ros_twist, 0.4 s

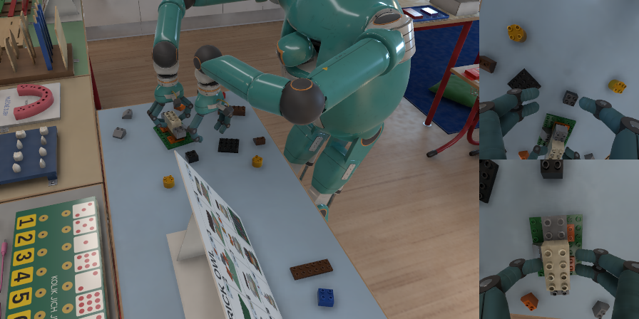R 491 -145 51, -1 0 -100, 100 2 -1, 43, tips 0 -31 129, 12 29 131, -12 29 130. L 441 29 103, 0 0 -100, 96 27 0, 56, tips 0 37 135, 12 -36 136, -12 -36 136. Base. Camera 824 867 804, -38 -66 -65, -88 48 3

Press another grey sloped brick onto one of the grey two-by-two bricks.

right_twist: {linear: {x: 0.004, y: -0.022, z: 0.092}, angular: {x: 0.00, y: 0.00, z: 0.09}}
right_gripper: {position: 0.056}
right_thumb: {thumb_x: 0.000, thumb_y: -0.015, thumb_z: 0.012}
right_index: {index_x: 0.000, index_y: 0.017, index_z: 0.013}
right_middle: {middle_x: 0.000, middle_y: 0.017, middle_z: 0.014}
left_twist: {linear: {x: 0.000, y: 0.000, z: 0.000}, angular: {x: 0.00, y: 0.00, z: 0.00}}
left_gripper: {position: 0.056}
left_thumb: {thumb_x: 0.000, thumb_y: 0.000, thumb_z: 0.000}
left_index: {index_x: 0.000, index_y: 0.000, index_z: 0.000}
left_middle: {middle_x: 0.000, middle_y: 0.000, middle_z: 0.000}
cmd_vel: {linear: {x: 0.000, y: 0.000}, angular: {z: 0.000}}
